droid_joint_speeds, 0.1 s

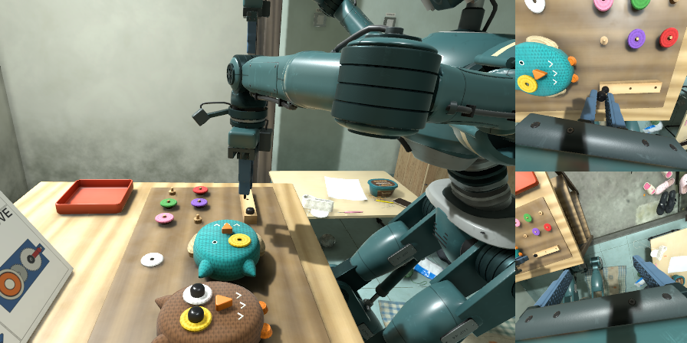R joints 144 43 -123 87 -54 100 -144, 443 -269 333, 0 0 -100, 0 -100 0, 110. L joints 98 31 -97 101 -84 85 -121, 446 99 94, 0 -1 -100, -17 -99 1, 16. Torso joints 275. Base. Camera 451 696 364, -4 -93 -37, -100 2 5

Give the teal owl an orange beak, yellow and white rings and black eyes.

[0.00, 0.00, 0.00, 0.00, 0.00, 0.00, 0.00, 0.00, 0.05, 0.62, 0.04, 0.14, 0.01, 0.13, -0.47, 1.00, 0.000, 0.000, 0.000, 0.00]
